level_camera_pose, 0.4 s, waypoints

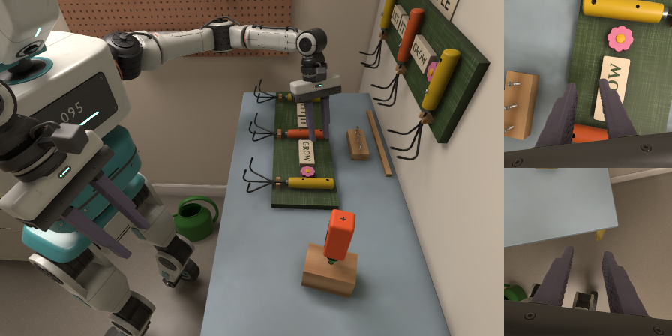R -208 411 261, 34 94 -4, -39 10 -92, 40. L 171 591 704, 13 94 -30, -97 6 -22, 30. Base. Camera 1545, -3 71 70, 100 5 0
R448603315534594496461510408040 L543648426513594470403506478030 B500500500

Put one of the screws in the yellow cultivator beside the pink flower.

L558646427528594480422510438030
